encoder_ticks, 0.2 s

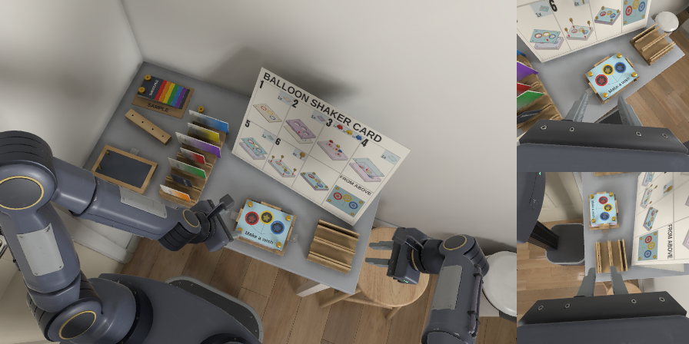R joints 42 27 19 87 -1 73 62, 434 -349 186, -4 50 -87, 100 7 -1, 27. L joints -21 31 16 133 82 -23 87, 369 -5 139, 41 -29 -86, -58 -81 -1, 55. Torso joints 533. Base. Camera 177 -126 1109, 33 11 -94, 41 -91 4
2529,2357,2266,3042,2040,2878,2753,27,1813,2395,2231,3560,2984,1791,3043,55,533,0,0,2048

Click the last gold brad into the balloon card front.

done
